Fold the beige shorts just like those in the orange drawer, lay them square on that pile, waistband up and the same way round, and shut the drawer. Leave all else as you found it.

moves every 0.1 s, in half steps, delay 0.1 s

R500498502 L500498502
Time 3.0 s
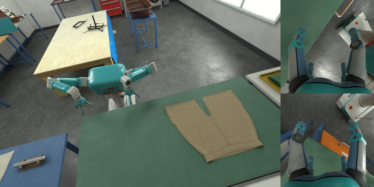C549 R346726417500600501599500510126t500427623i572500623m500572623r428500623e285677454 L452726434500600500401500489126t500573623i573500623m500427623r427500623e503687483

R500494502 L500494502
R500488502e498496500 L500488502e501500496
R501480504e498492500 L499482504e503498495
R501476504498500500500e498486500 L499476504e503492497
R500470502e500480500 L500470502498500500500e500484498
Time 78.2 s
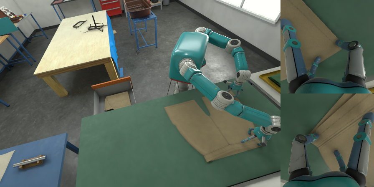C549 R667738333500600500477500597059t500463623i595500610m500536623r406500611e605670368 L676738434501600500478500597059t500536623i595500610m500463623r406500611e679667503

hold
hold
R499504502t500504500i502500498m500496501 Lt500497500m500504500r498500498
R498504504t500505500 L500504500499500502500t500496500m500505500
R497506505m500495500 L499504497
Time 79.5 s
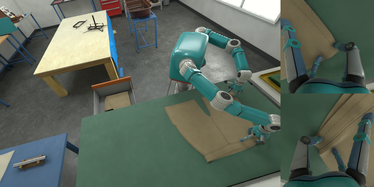C549 R667738336501600500477500597039t500475623i594500610m500527623r406500611e603669367 L676738433498600499478500597043t500527623i595500610m500470623r407500611e679668503

R496504507t500504500m500496500 Lt500495500i501500499m500506500
R496506507t500504500m500496500 Lt500494500m500506500
R496506507t500504500m500496500 L500504500499500502500t500495500m500506500
R496506507t500504500m500496500 L501504498t500495500m500507499
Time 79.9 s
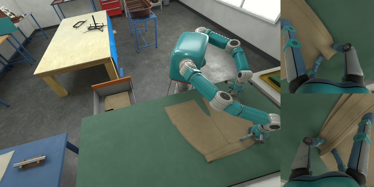C549 R667739337501600500477500597029t500480623i594500610m500523623r406500611e602668366 L676738432497600499478500597034t500522623i595500610m500474624r407500611e678668503

R496506507t500504501m500496501 Lt500495500m500507499
R496506509t500503501m500496501 L500504500501500503500t500495500m500507499
R496506509t500504501m500496501 L500504500t500495500
R496506509t500505500m500495500 Lt500495500m500506499
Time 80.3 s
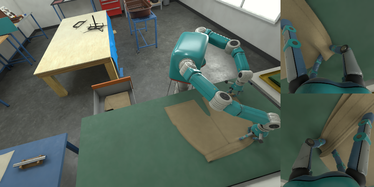C549 R666738338501600500477501597020t500485623i594500610m500518623r406500611e601668366 L676738432495600499478500597024t500515623i594500610m500478624r407500611e678669503

R496506507t500505500m500495500 L500504500t500495500m500506499
R496508507t500505500m500495500 L501504498499500502500t500495500m500506500
R496506507t500504500m500495500 Lt500496500m500506500
R496506507t500504500m500495500 L500504500501498503500t500496500m500506499
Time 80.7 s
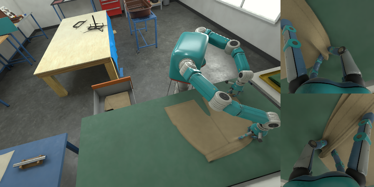C549 R666738340501600500477500597009t500491623i594500610m500513623r406500610e600668365 L676738432494600498478501598014t500509623i594500610m500482624r407500611e678669503

Rt500505500m500495500 Lt500496500m500501499
Rt500499500m500494500 L499504502t500495500
Rt500502499m500497499 Lt500495500
R496508503t500512493i500500499m500483490r499500499 Lt500495500
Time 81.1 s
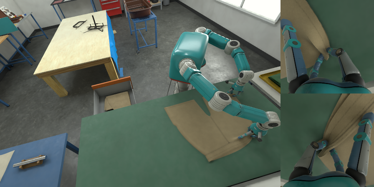C549 R666738340501600500477501597005t500493624i595500610m500511624r406500610e600667365 L676738431493600498477500597009t500505623i594500610m500483623r407500611e678669503

Rt500521487i498500502m500473480r502500502 Lt500496500
R497506501t500526481i495500504m500467472r505500504 L500504500t500492494i501500499m500515493r498500498
Ri495500504r506500505 Lt500484487i498500501m500527484r501500500
Rt500524482i495500504r506500504 Lt500479481i495500504m500535475r503500502
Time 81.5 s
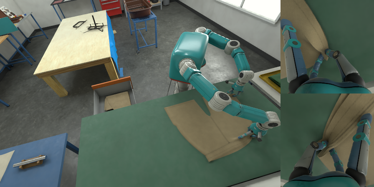C549 R666738341501600500477500597001t500494623i592500612m500509623r408500612e600668365 L676738431493600498477500597003t500500623i594500610m500483623r407500612e678669503

Ri495500504r505500504 Lt500480483i494500504m500533477r504500503
Rr504500503 Li496500503r503500502
Rm500468473r505500503 Li497500502r502500501
Rr502500501
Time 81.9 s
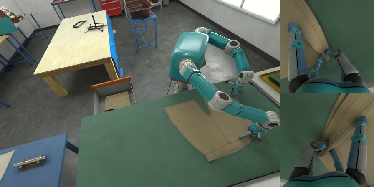C549 R666738341501600500477500597001t500494623i587500616m500509623r414500617e600667365 L676738431493600498477500597001t500499621i586500617m500485622r414500617e678670503

Lr499500499
Ri499500501r502500501
Rr504500502 Li502500499
hold
Rr503500502
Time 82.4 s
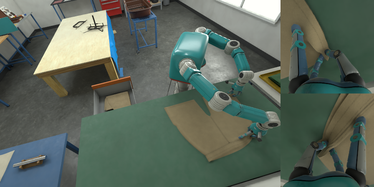C549 R666738341501600500477500597001t500494623i585500617m500509623r418500619e600667365 L676738431493600498477500597001t500499621i583500619m500485622r418500619e678670503

Rr503500502
hold
R497498501497500496500r501500500 L499490502499500502500
R497488501495500493500r499500499 L497472501496502504500
